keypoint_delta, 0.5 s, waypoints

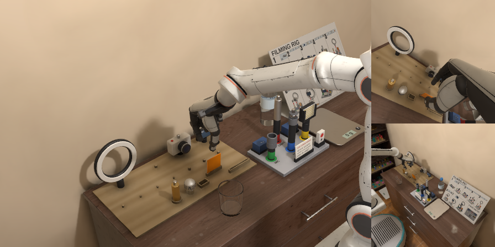R 6 876 1205, 1 100 1, -57 0 82, 26, tips 21 34 176, 22 100 178, 9 62 105, -14 57 94, -30 55 85. Base. Camera 1862, -4 55 83, 100 7 0

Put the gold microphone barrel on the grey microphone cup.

R400552424503499495492500498t500500500i500500500m500500500r500500500l500500499
